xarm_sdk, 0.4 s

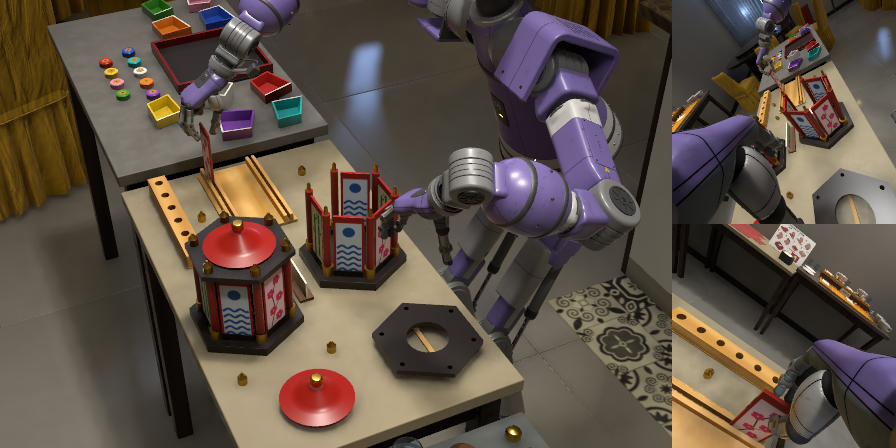R 602 -307 107, 0 1 -100, 100 1 0, 23, tips 15 28 125, 24 66 126, 7 66 125, -10 40 66. L 415 364 223, 0 0 -100, -36 93 0, 96, tips 15 12 123, 21 -106 124, 4 -106 125, -13 -107 122. Base. Camera 1036 1502 1270, -30 -73 -61, -92 39 -2
right.set_servo_cartesian([602.3, -306.8, 107.1, 179.8, -0.3, 90.7])
right.set_gripper_position(199)
right.move_thumb(15.1, 28.2, 124.5)
right.move_index(24.1, 65.5, 125.7)
right.move_middle(6.5, 65.8, 125.5)
right.move_ring(-9.9, 40.3, 66.1)
left.set_servo_cartesian([415.2, 364.1, 223.3, -179.9, 0.2, -159.2])
left.set_gripper_position(850)
left.move_thumb(15.0, 12.0, 123.1)
left.move_index(21.1, -105.7, 124.2)
left.move_middle(4.0, -106.2, 125.3)
left.move_ring(-12.5, -106.9, 121.5)
base.move(0.0, 0.0, 0.0)

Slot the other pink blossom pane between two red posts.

right.set_servo_cartesian([602.2, -306.8, 106.8, 179.8, -0.3, 90.8])
right.set_gripper_position(38)
right.move_thumb(16.6, 40.7, 123.1)
right.move_index(21.5, 58.0, 124.2)
right.move_middle(3.9, 57.7, 122.8)
right.move_ring(-9.9, 40.4, 65.6)
left.set_servo_cartesian([415.1, 363.8, 223.0, -179.9, 0.2, -159.2])
base.move(-0.1, 0.1, 0.0)
